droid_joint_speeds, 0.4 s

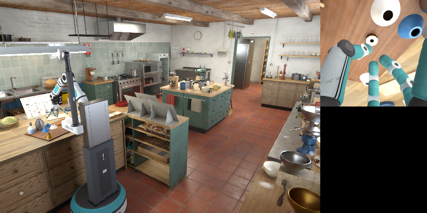R joints -5 31 101 -3 42 19, 634 45 158, 12 -2 -99, 97 -21 13, 20, tips 0 -18 147, 111 -36 131, 11 14 147, -10 14 147, -113 -36 129. Torso joints 795. Base. Camera -1758 1084 975, 59 -75 -30, -78 -62 0

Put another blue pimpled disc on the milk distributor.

[0.41, -0.03, 0.12, 0.10, 0.02, -0.51, 0.88, 0.000, 0.000, 0.000, 0.000, 0.000, 0.000, 0.000, 0.000, 0.000, 0.000, 0.000, 0.000, 0.000, 0.000, 0.000, 0.000, 0.000, 0.000, 0.000]
